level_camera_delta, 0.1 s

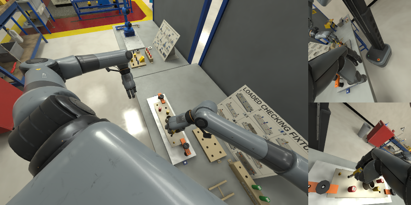R 106 580 199, 0 100 0, -100 0 0, 10, tips 17 33 124, 25 59 125, 6 60 124, -14 42 57. L -163 584 460, 0 100 1, -44 -1 90, 42, tips 17 -17 124, 26 -76 125, 6 -76 124, -13 -40 66. Base. Camera 729, 0 83 55, 100 0 0

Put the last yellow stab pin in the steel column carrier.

R500501500500500500490t502512497i499491497m500494498r500500500 L500500500500500500501t500501500i500500500m500500500r500500500 B500500500
